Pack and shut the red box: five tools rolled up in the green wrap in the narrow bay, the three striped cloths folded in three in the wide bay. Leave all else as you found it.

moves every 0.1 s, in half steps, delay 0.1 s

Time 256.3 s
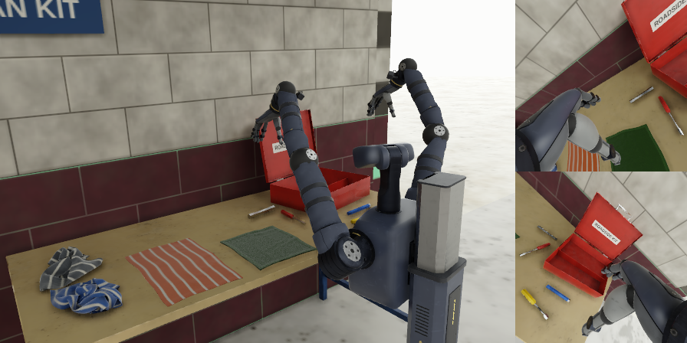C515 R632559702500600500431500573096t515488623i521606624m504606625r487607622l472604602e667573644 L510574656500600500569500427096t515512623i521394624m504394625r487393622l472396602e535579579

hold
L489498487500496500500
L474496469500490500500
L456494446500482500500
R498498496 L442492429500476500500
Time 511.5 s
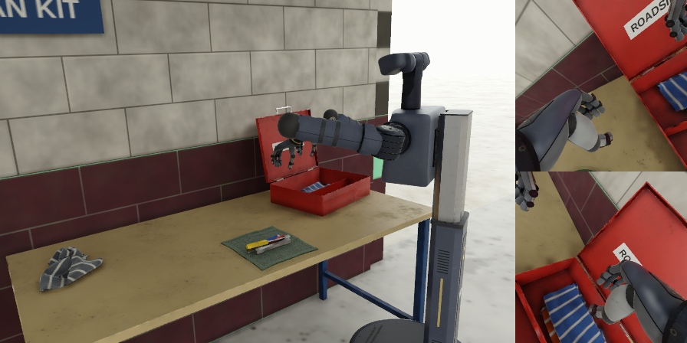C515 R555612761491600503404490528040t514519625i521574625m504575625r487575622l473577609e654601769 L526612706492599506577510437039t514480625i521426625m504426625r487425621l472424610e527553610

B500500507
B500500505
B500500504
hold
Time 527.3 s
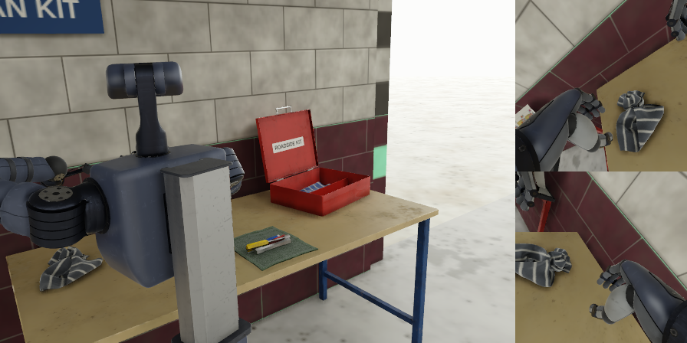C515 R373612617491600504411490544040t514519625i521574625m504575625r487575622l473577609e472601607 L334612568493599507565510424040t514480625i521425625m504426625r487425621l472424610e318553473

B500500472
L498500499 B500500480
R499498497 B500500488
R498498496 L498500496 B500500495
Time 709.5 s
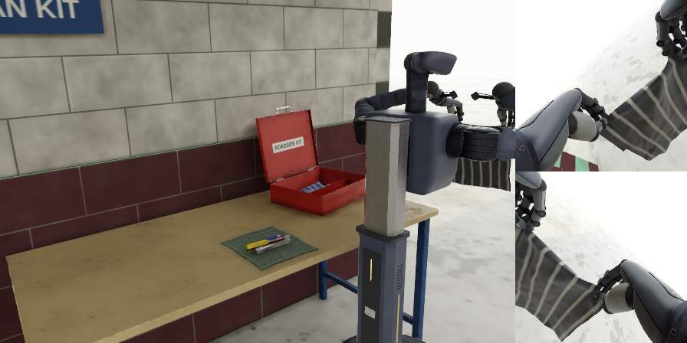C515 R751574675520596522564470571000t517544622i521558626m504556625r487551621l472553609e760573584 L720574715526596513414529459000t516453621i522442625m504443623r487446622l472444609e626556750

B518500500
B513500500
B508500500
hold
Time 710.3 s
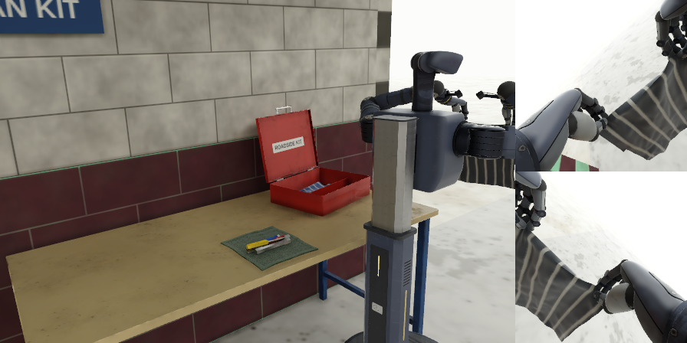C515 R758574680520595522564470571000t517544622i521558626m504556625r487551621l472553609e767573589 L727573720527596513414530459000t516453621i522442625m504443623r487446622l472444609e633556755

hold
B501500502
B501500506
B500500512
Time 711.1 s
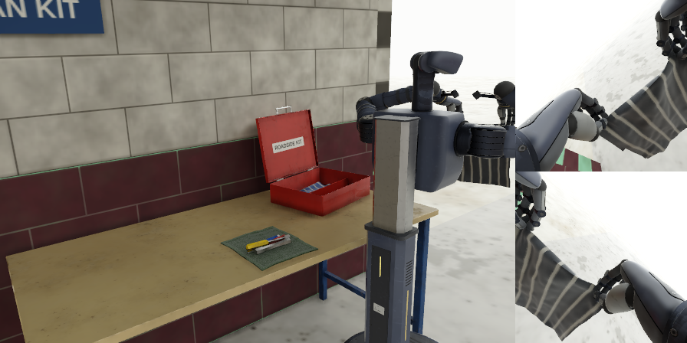C515 R755574686519595523560470574000t517544622i521558626m504556625r487551621l472553609e769573596 L722573725526596514416529454000t516453621i522442625m504443623r487446622l472444609e626556755

L499500502 B500500542
B500500548
L497500501 B500500552
B500500557
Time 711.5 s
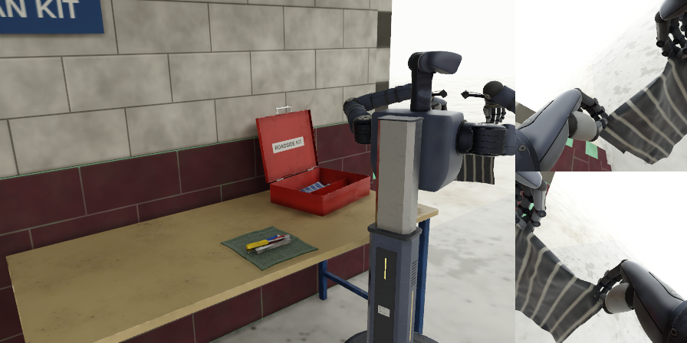C515 R746574701516596525550470581000t517544622i520558626m504556625r487551621l472553609e771573613 L708574735524596517423529444000t516453621i522442625m504443623r487446622l472444609e609556753

B500500562
B500500566
L497498501 B500500569
B500500572
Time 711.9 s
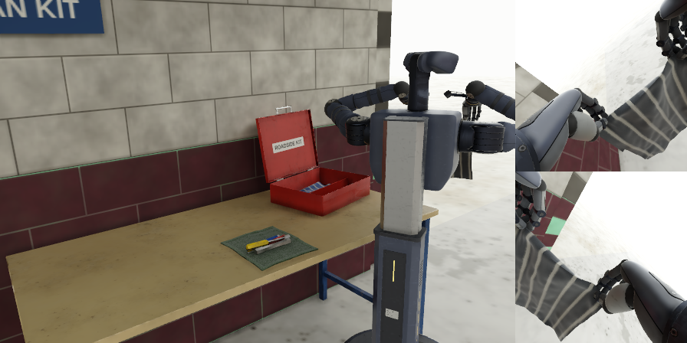C515 R729574720511595528534470589000t517544622i520558626m504556625r487551621l472553609e770573638 L685574746520596521434529431000t516453621i522442625m504443623r487446622l472444609e585556745

B500500576
R498498499 L498500499 B500500579
B500500581
R498500499 Lt502480490 B500500582
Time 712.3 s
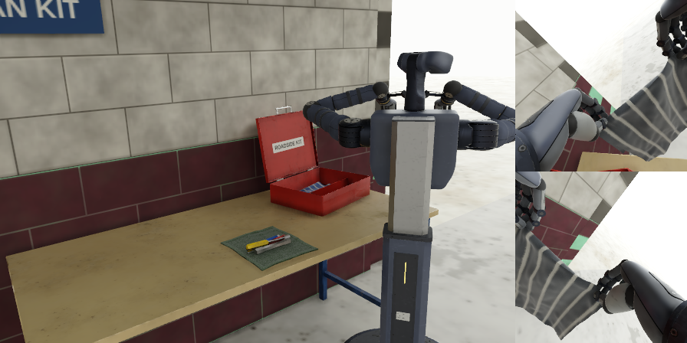C515 R704574738504596529513470595000t517544622i520558626m504556625r487551621l472553609e762573668 L655573754515596525452529418000t516453621i522442625m504443623r487446622l472444609e558556730

R498500499 B500500583
Lm500505498 B500500585
Lm500506498r500501500 B500500586
Li498517493l500501500 B500500585
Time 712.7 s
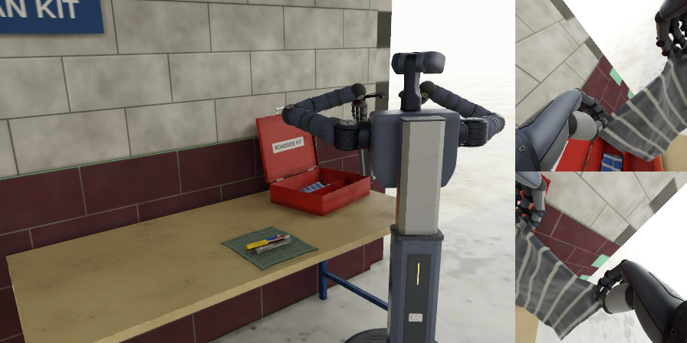C515 R672574751497596529489470595000t517544622i520558626m504556625r487551621l472553609e746573698 L621574755508596528474529408000t517452621i522441625m504443623r487446622l472444609e533556707

Lt502480489 B500500584
B500500584
B500500583
B500500580
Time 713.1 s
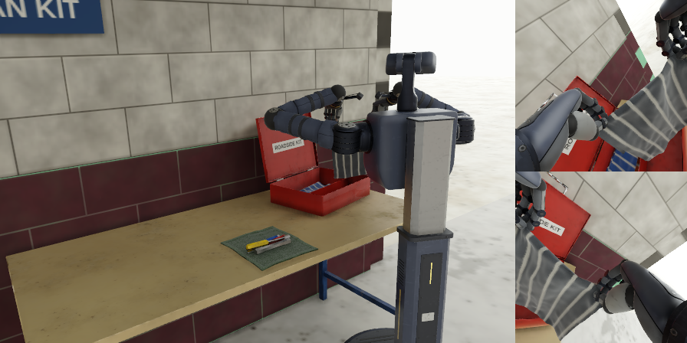C515 R637574756489596528465470589000t517544622i520559626m504556625r487551621l472553609e723573723 L587574746501596529498529404000t516452621i521441625m504444624r487447622l472445609e514556677

B500500578
B500500575
B500500572
B500500569
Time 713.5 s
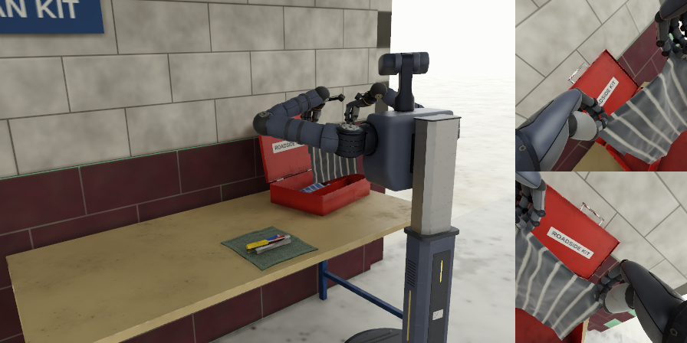C515 R605574752483596524445470578000t517544622i520559626m504556625r487551621l472553609e696573741 L559574730494596529521529407000t516452621i521441625m504444624r487447622l472445609e504556646

B500500565
B500500560
B500500556
B500500551
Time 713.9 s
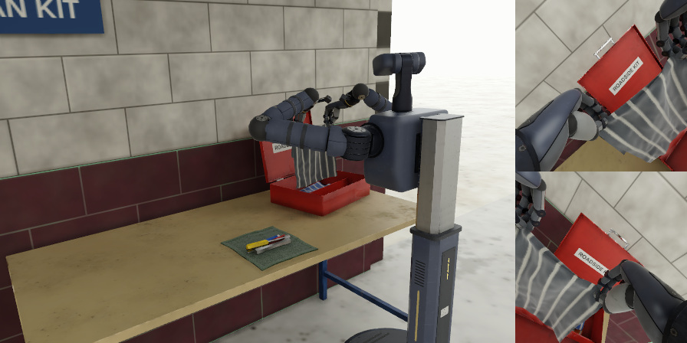C515 R579574743479596521431470566000t517544622i520559626m504556625r487551621l472553609e671573750 L538574713488596527539529413000t516452621i521441625m504445624r487447622l472445609e502556619

R502500501 L502500501 B500500546
B500500540
R503500502 B500500535
Rm501492496 L502498501 B500500529
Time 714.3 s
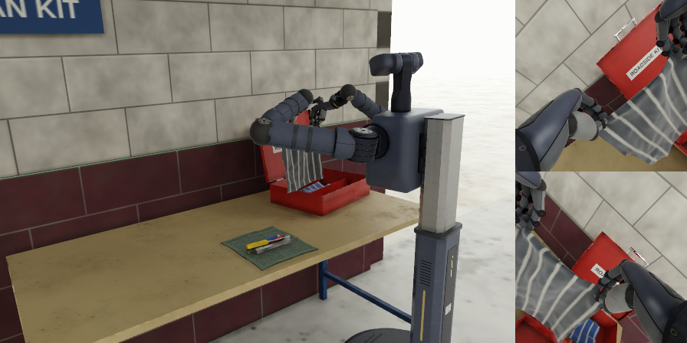C515 R563574733476595517422470555000t517544622i520559626m504556625r487551621l472553609e652573753 L526574698484596525551530419000t516452621i521441625m504445623r487447622l472445609e503556600

L503498502 B500500524
B500500518
R502498501 L502500501 B500500511
B500500504
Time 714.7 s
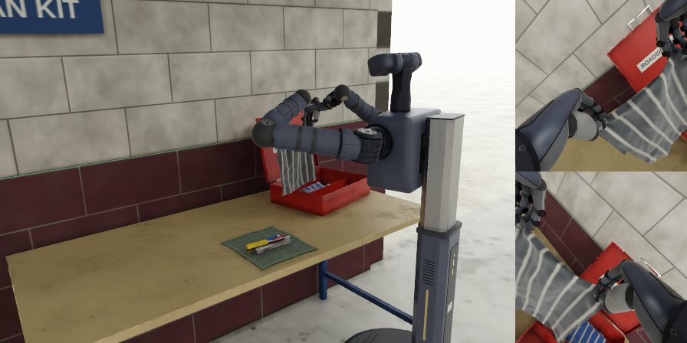C515 R555574727475595516418470549000t517544622i520559626m505556625r487551621l472553609e642573754 L521573689482596524557529423000t516452621i521441625m504445623r487447622l472445609e505556590

hold
R502500501
hold
hold
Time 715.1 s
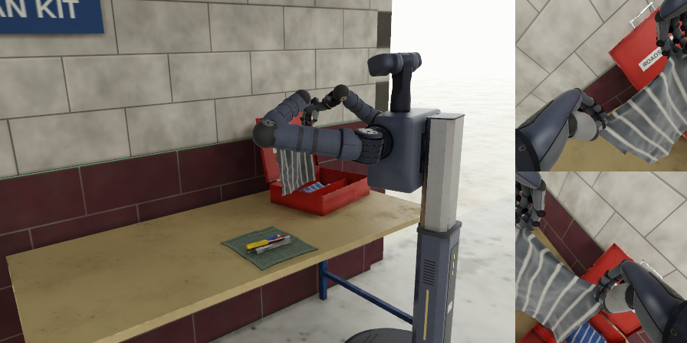C515 R554574727475595515418470548000t517544622i520559626m505556625r487551621l472553609e641573754 L520573688482596523558529424000t516452621i521441625m504445623r487447622l472445609e505556589

hold
hold
hold
hold
R506490513500502500500 L503492514500502500500
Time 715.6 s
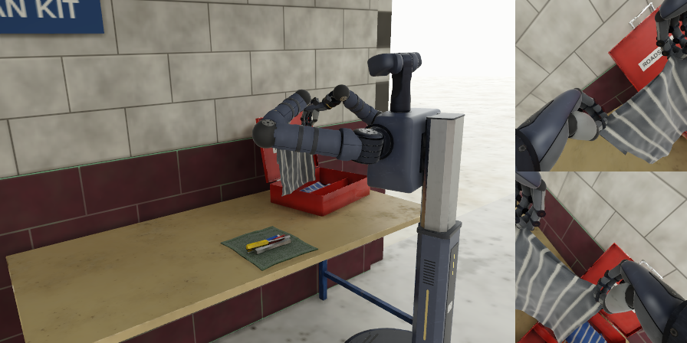C515 R554574727475595515418470548000t517544622i520559626m505556625r487551621l472553609e641573754 L520574689482596523558529424000t516452621i521441625m504445623r487447622l472445609e505556589

R512482526500504500500 L506484529500504500500
R519478542500504500500 L510478546500506500500
R522478553500504500500 L513478557500506500500
R522484557 L515482560
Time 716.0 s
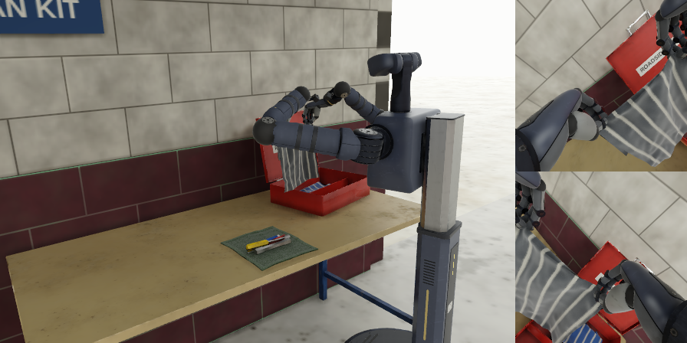C515 R557570734475596516419470550000t517544622i520559626m505556625r487551621l472553609e645572755 L522570696483596524555529422000t516452621i521441625m504445623r487447622l472445609e506555595

R519490558500502500500 L515488560
R517496561 L515494560502500501500
R517498561 L517498561e516488556
R519500562 L517500561
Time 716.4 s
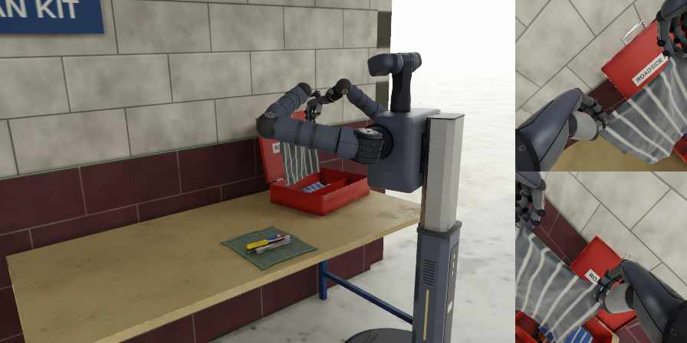C515 R561568747475596516419471551000t517544622i520559626m505556625r487551621l472553609e653573756 L525568709483596524554529421000t516452621i521441625m504445623r487447622l472445609e508552608

R519498562 L519500562
R519498562 L519500562
R516500563 L516498563
R516500563 L514500562
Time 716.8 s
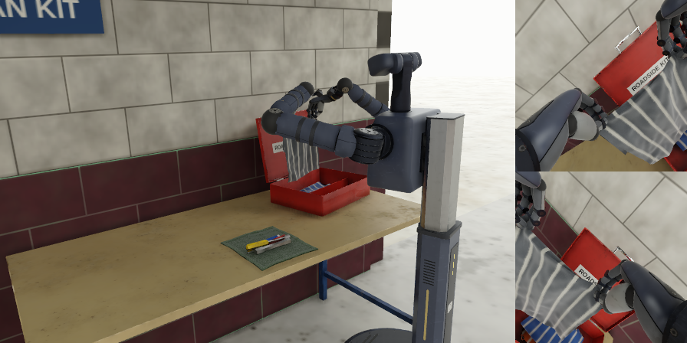C515 R565568760475596516419471551000t517544622i521559626m505556625r487551621l472553609e661574757 L529568723483596524554530421000t516452621i521441625m504445623r487447622l472445609e513550621

R515500560 L515502560
R514502562 L514502562e532492552
R512504563 L513502564
R512504563 L512504563
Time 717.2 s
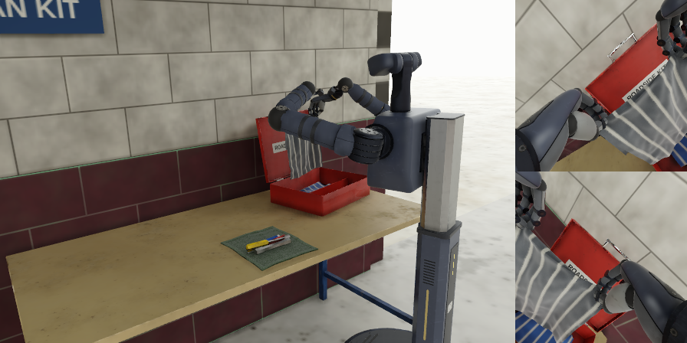C515 R568568774475596516419471551000t517544622i521559626m505556625r487551621l472553609e666575756 L533568737483596524554529421000t516452621i521441625m504445623r487447622l472445609e519550633

R512506563 L510506562
R510506562 L510506562
R508508561e504494500 L510508562
R506510560 L506512560e545488541
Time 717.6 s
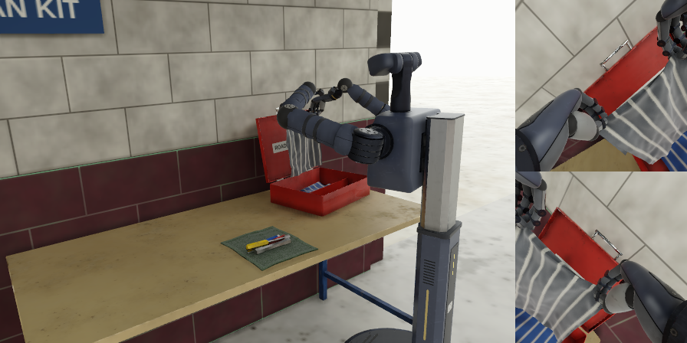C515 R570570788475596516419471551000t517544622i521559626m505556625r487551621l472553609e668576756 L535570751483596524554529421000t516452621i521441625m504445623r487447622l472445609e528550644

R502516555 L502516555e544486535
R494526545 L493522547
R486536536 L486534538
R479546527 L478546529
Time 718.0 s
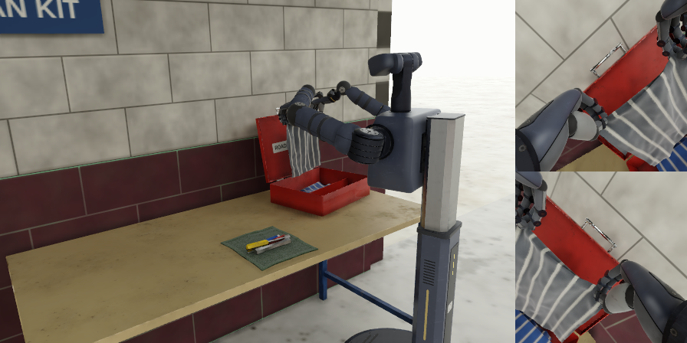C515 R571574799475596516419470551000t517544622i521559626m505556625r487551621l472553609e667576756 L535574762483596524554529421000t516452621i521441625m504445623r487447622l472445609e537549653

R478552522 L478552522
R483550513 L485552514
R491544507 L491546507
R498534503 L496534502
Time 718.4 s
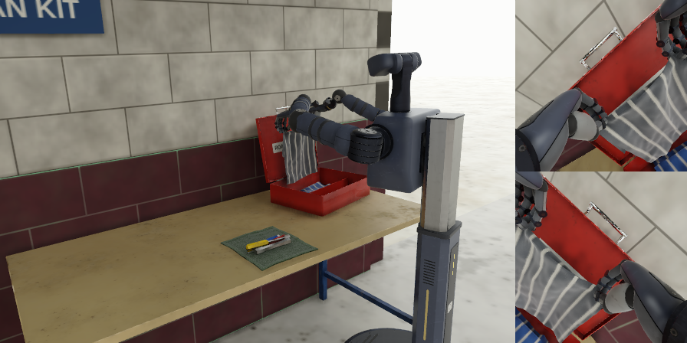C515 R566585804475596516419471551000t517544622i521559626m505556625r487551621l472553609e665580756 L531585767483596524554530421000t516452621i521441625m504445623r487447622l472445609e540556656

R500524500 L498524499
hold
L499504497
hold
